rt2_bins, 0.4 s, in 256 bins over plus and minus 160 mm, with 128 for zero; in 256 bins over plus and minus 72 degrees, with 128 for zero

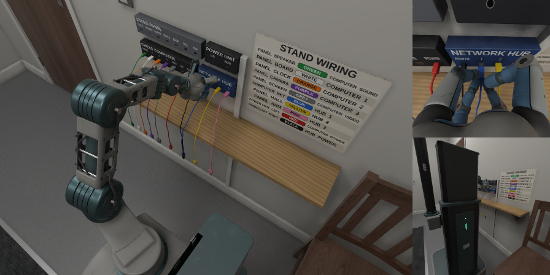R 267 -612 925, -2 -76 -65, -72 46 -52, 9, tips 0 -14 158, 21 0 125, 0 14 160, -15 0 160. Base. Camera -220 66 1693, 35 -50 -80, -82 -58 0

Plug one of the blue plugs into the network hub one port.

0 128 126 128 128 128 128 255 128 128 128 128 128 128 128 128 128 128 128 128 128 128 128
